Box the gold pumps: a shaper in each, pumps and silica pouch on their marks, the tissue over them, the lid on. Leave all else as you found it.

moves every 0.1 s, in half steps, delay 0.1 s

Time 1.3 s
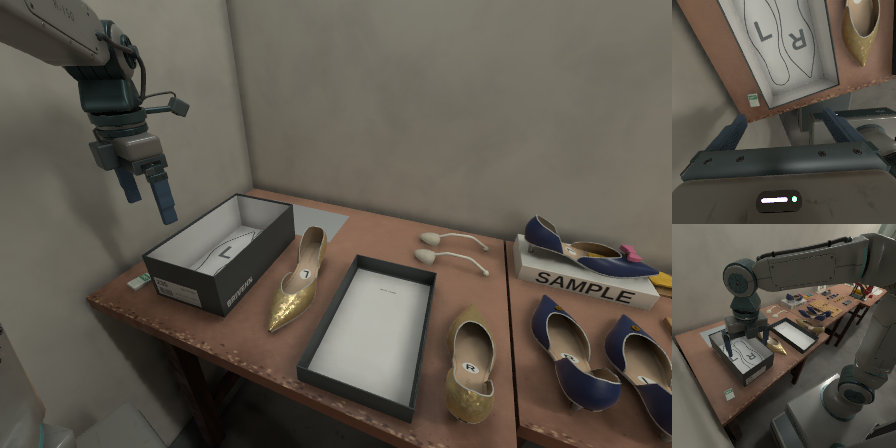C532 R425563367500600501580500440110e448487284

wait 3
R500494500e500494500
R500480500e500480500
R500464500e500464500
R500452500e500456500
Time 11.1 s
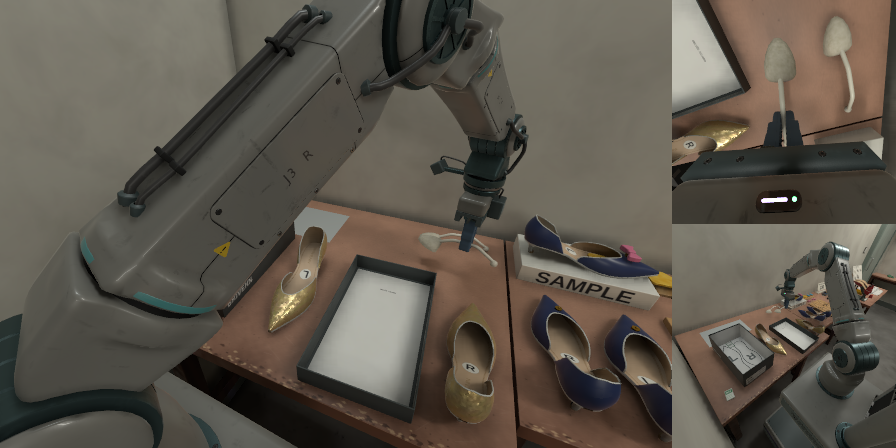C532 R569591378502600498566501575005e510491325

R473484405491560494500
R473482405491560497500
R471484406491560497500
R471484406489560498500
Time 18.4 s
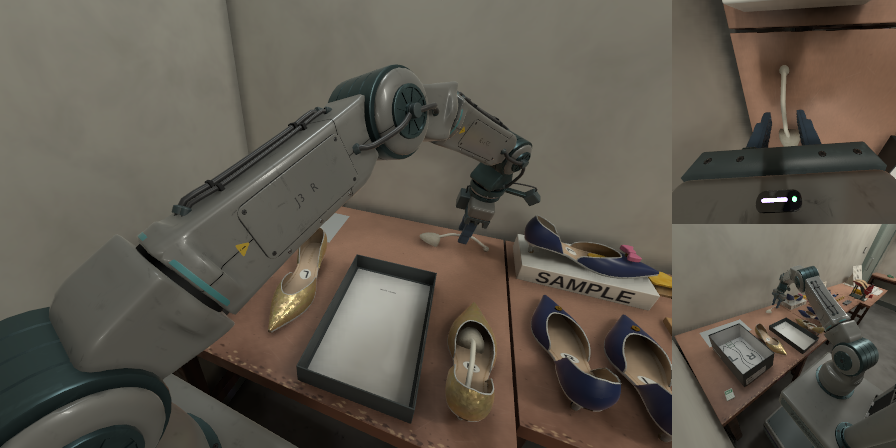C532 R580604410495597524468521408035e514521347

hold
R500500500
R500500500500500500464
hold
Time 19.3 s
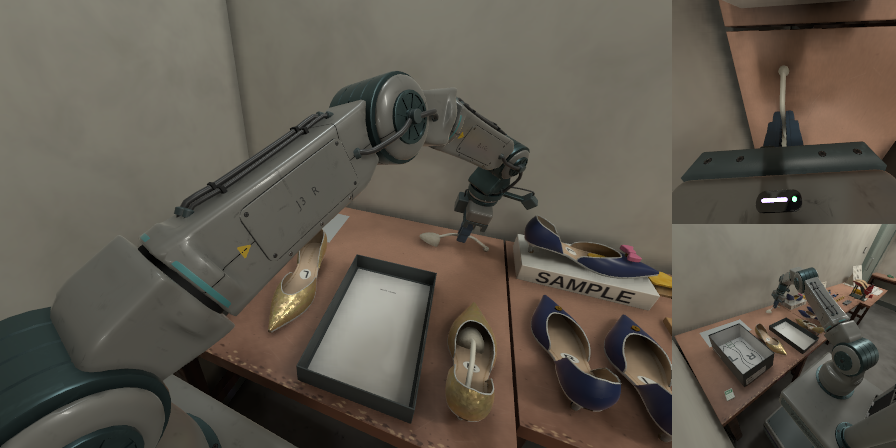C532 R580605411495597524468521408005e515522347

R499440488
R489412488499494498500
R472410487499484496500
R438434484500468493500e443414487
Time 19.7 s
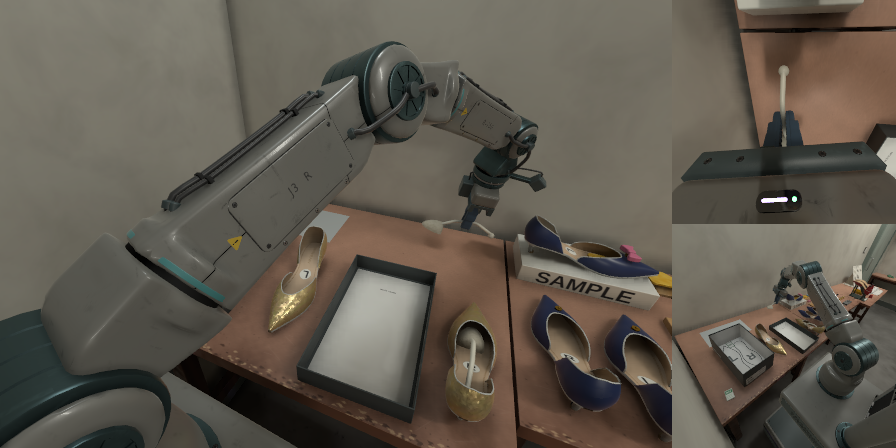C532 R578589408496597523474521406005e511511345

R406466471501454490500
R390486468499446488500
R389490464499444488500
R390490465501444490500
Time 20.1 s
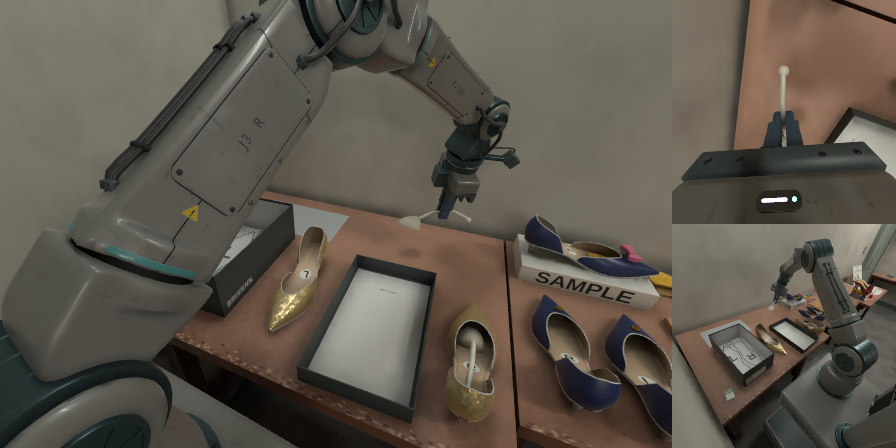C532 R556584402496597522511523403005e496491339

R390490468502444489500
R390490468502444489500
R388490467505442489500
R388490467506444491500
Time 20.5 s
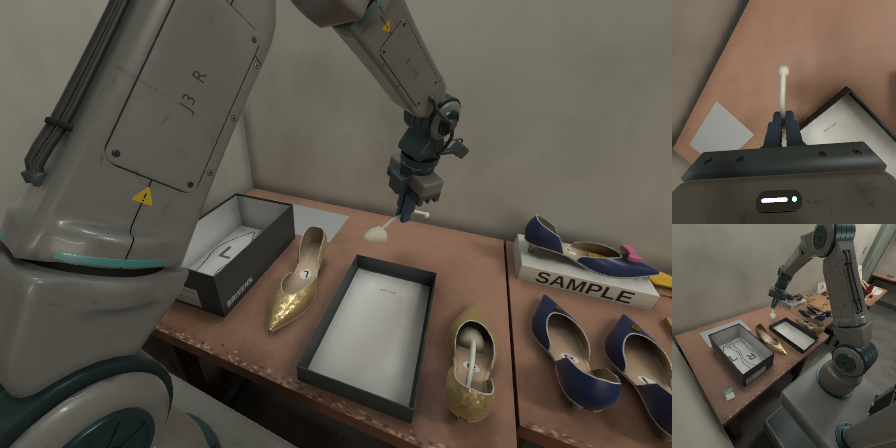C532 R533582395495597523551522417005e484477329

R390490468506444491500
R389490471507444493500
R388490469509444492500
R390490468510444493500
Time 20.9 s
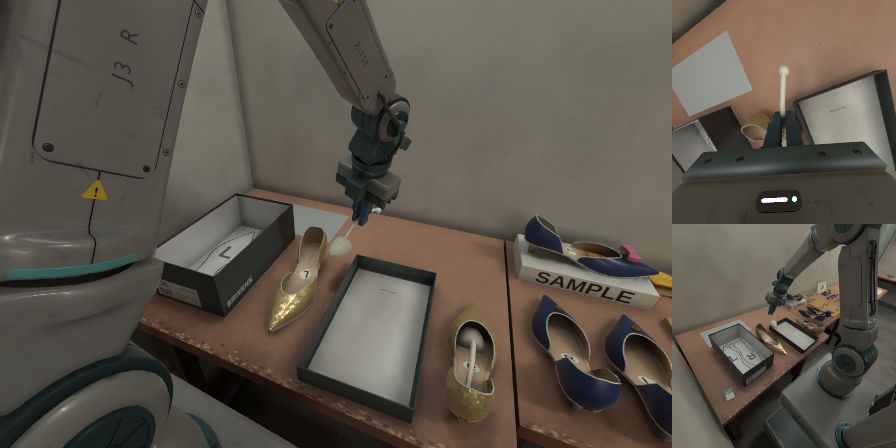C532 R512581389492596526579522442005e478470320

R392490469510446493500
R414492476507456496500
R439494481505468497500
R467496491502482499500
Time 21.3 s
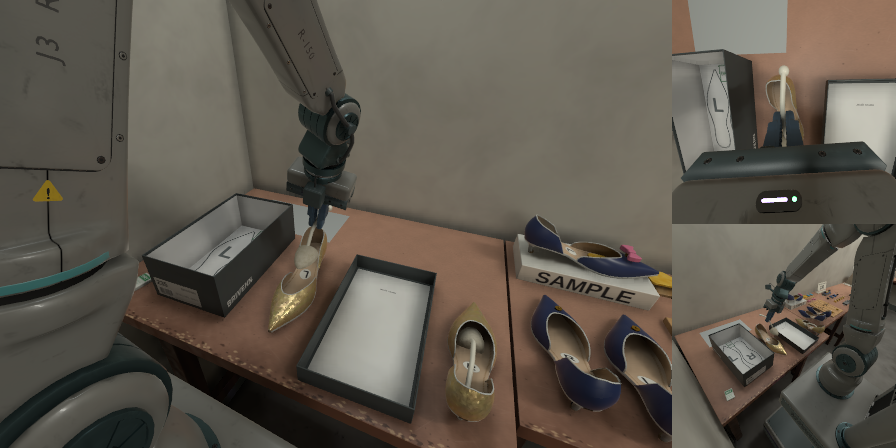C532 R490579383487595528595520477005e469464308

R486498497
R496500501500498500500
hold
hold
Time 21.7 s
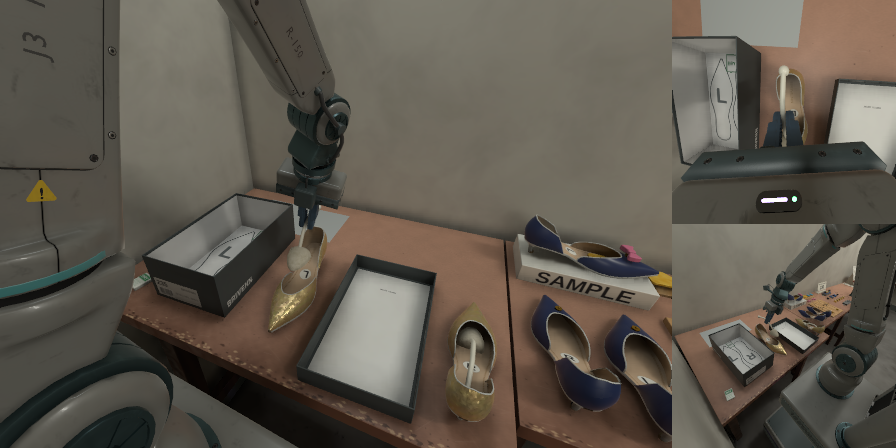C532 R488578383487595528596519480005e469464307

hold
hold
R494512499515500497500
R492524498530500494500
R494530492529502493500
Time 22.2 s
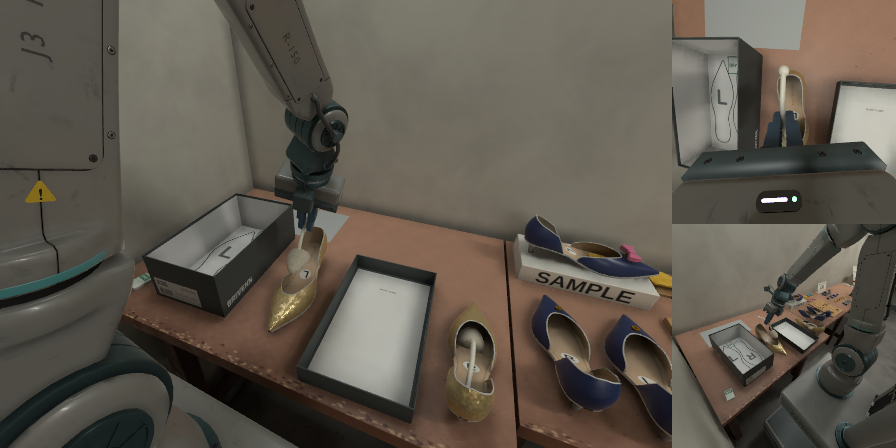C532 R487581383488592538597520483005e470463305

R497530488520502494500
R495530489516500494500
R496532486
R494536484496500501500
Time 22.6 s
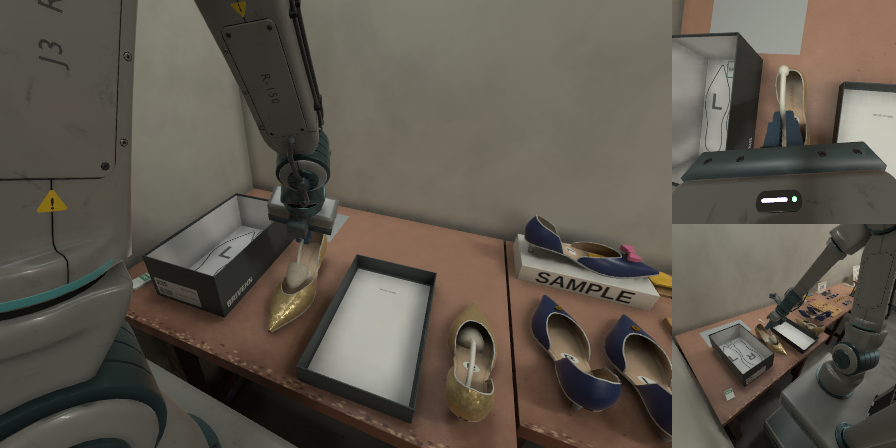C532 R487587381492587548597518484005e474464304

R493540490484500506500
R491538494475498510500
R494532494474500508500
R498524497475500505500
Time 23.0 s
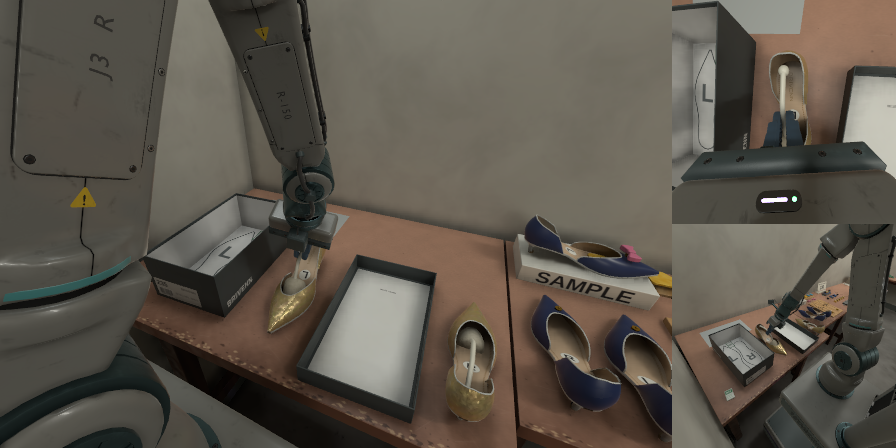C532 R485595378487593535596520481005e476467313

R501516497481500503500
R501512497486500504500
R499508498491500504500
R499508498489500502518
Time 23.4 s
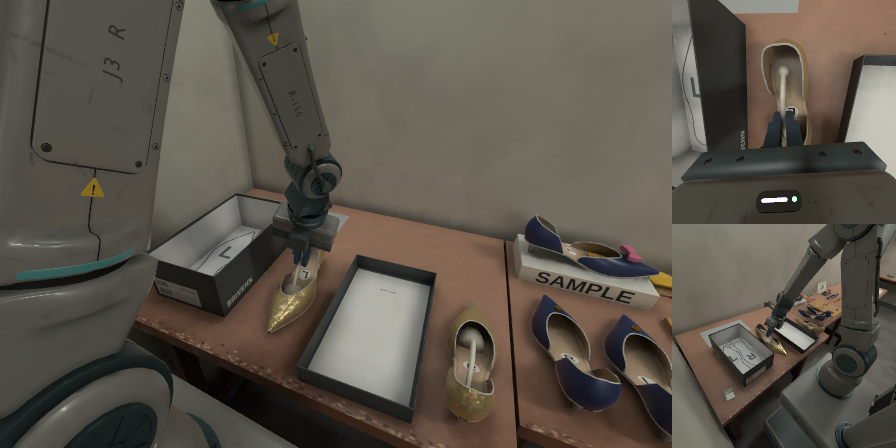C532 R485598378484596524596521479005e474469319

R502508499
hold
R502500499
hold
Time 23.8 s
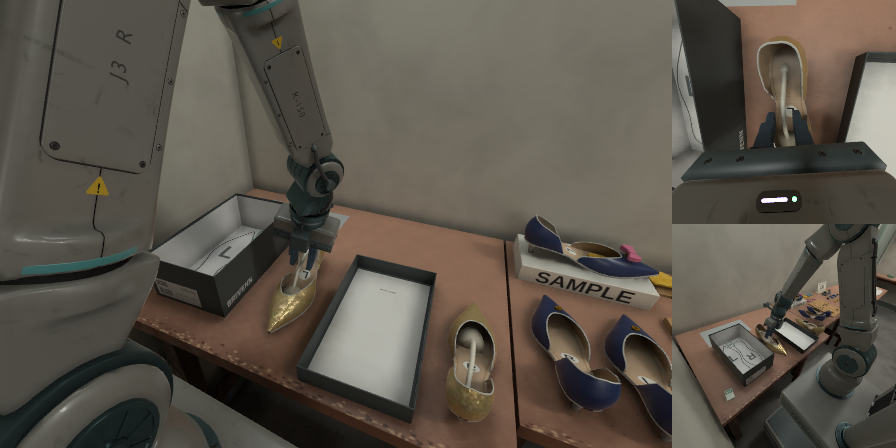C532 R485599378484596521595520478023e473470321

hold
hold
R504472495
R506442491
R502414492500496500500
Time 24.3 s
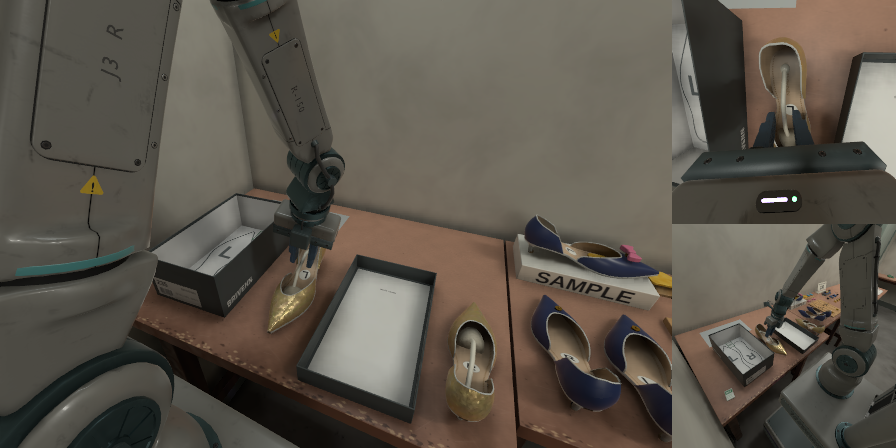C532 R486595377484596521595520478023e472469319

R489408495499488498500
R464432497498468497500
R442466496496448493500
R432490495496436491500
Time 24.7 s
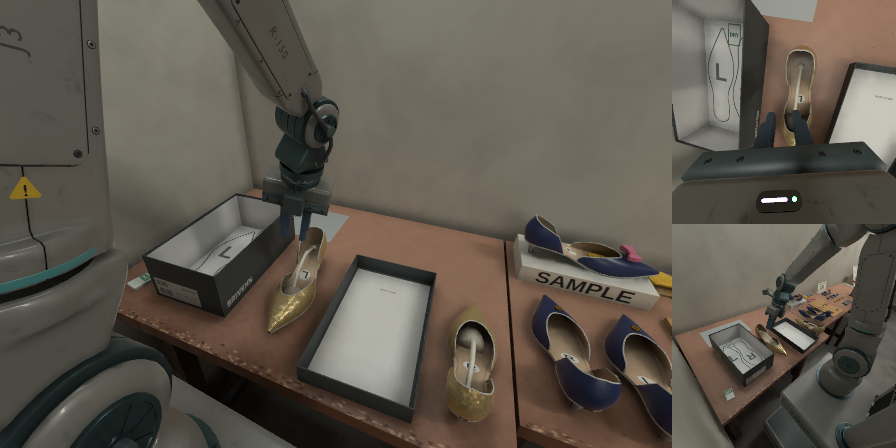C532 R481580376483597518598518494023e465463307

R428496493496434491518
R430496492497434492500
R431496494497436492500
R431496494499436491500
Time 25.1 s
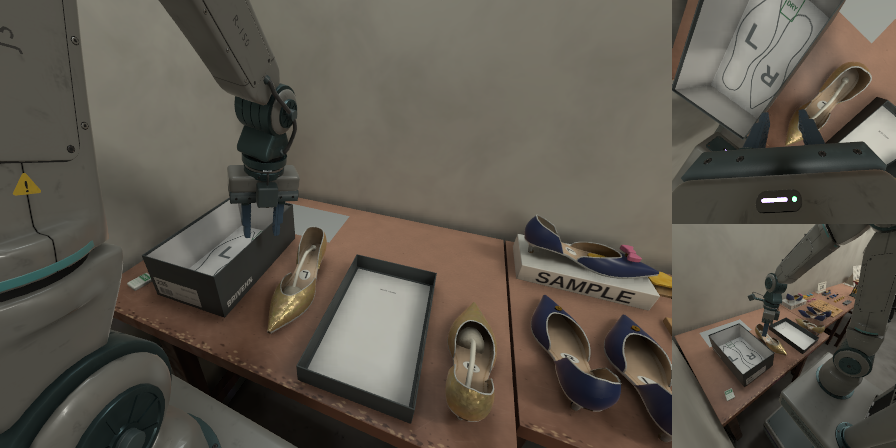C532 R464578374485599506589511545041e461462306

R431496494499436491500
R432498495499436491500
R433498497502436492500
R432496495502434492500
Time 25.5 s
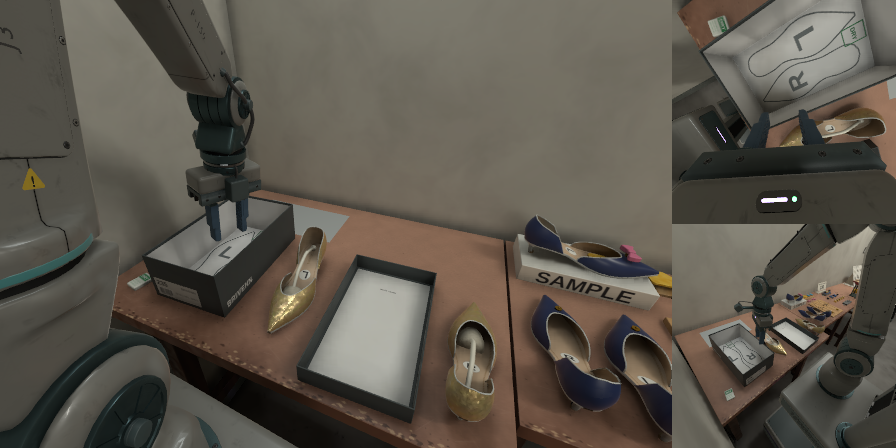C532 R451578373490599500563506577041e458462306

R432494495503436493500
R431496498504436492500
R432496500506436494500
R431496498506436494500
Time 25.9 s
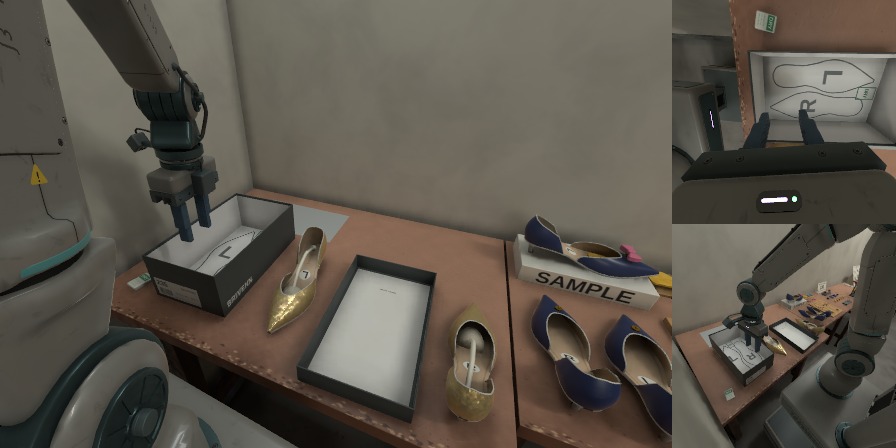C532 R435577373497600500514501599041e454462307

R431496498506436494500
R431496498508436494500
R432496500509436496500
R432496500509436496500
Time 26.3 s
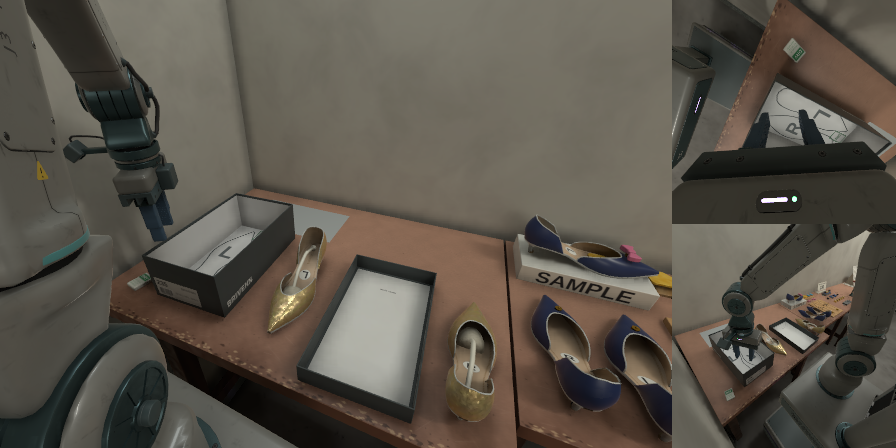C532 R422576372500600504473497596041e451463308

R430498499508436497500
R430506499508436497500
R432518500508438497500
R445544501508450497500
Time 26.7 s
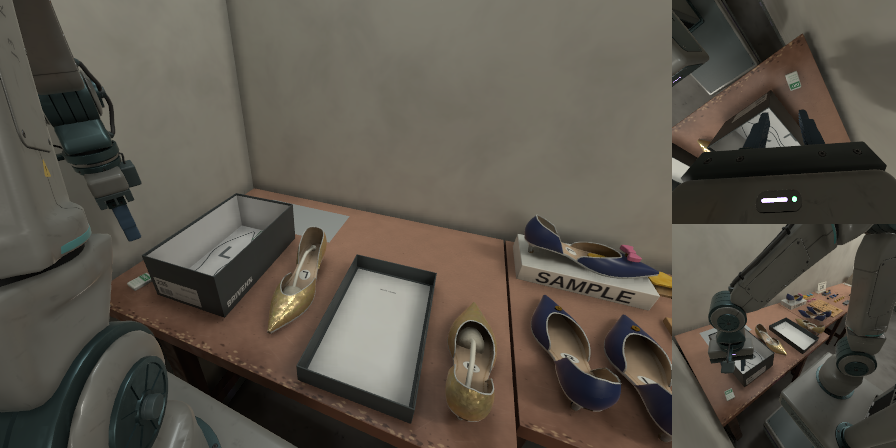C532 R405577372500599511428493569041e447464312

R460564498506464498500
R477568498503480501500
R492556498501492502500
R500534500
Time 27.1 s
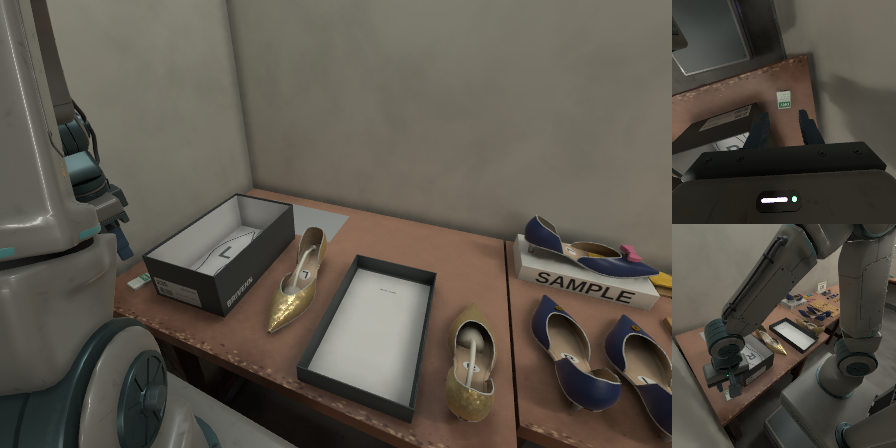C532 R399590372498599513417491555041e443469321

R500514500
R500502500
hold
hold
hold
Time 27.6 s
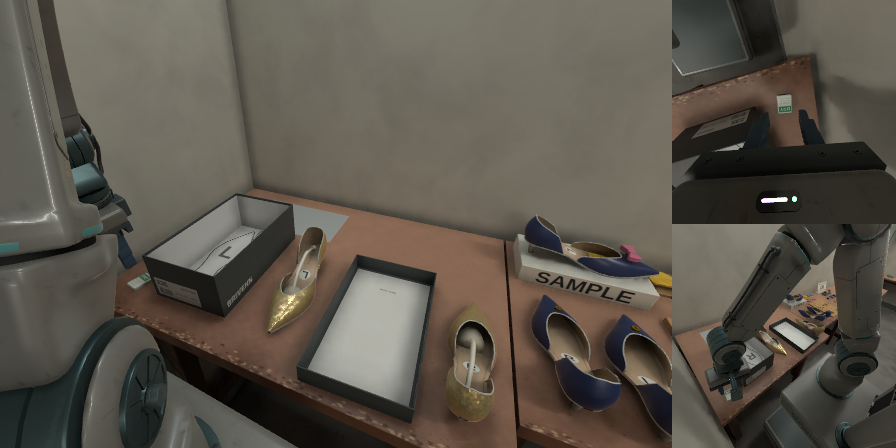C532 R399592372498599513417491555041e443469323

R499522503
R499546506500502500500
R498562508
R498562508502502499500
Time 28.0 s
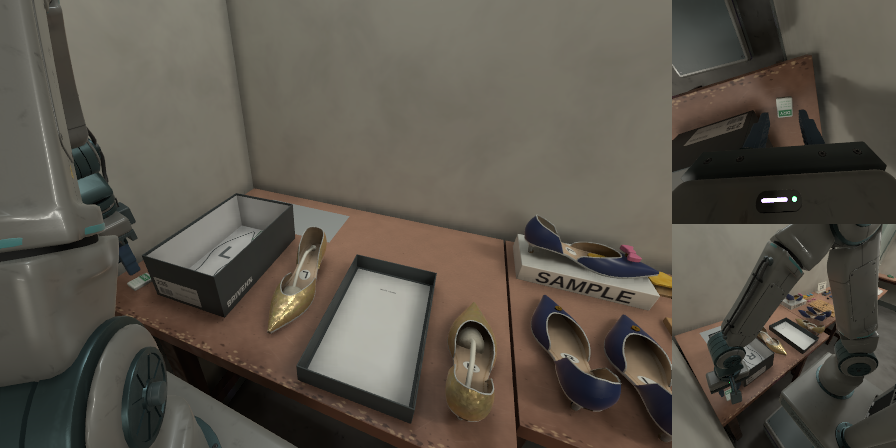C532 R399599373498599513417491555041e441471326

R499550506
R498536504500502500500
R501522504
R499520503501500502496
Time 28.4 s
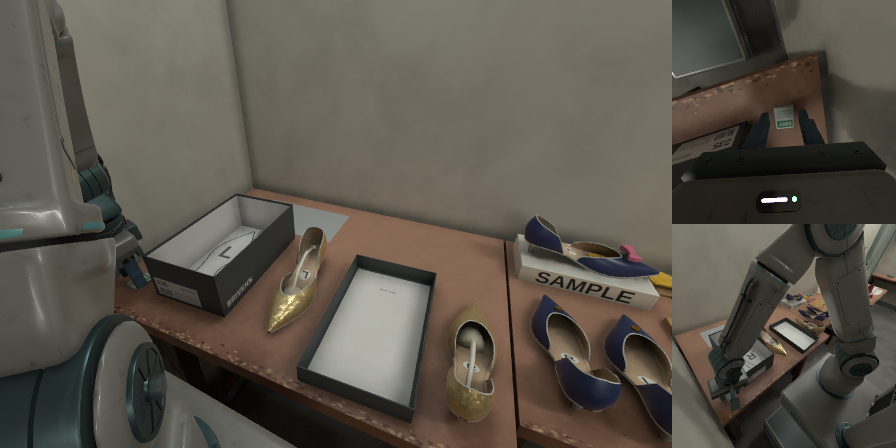C532 R399607374500599513418493557041e435477333

R499518503
R498518501501500504496
hold
R498516501500500507496
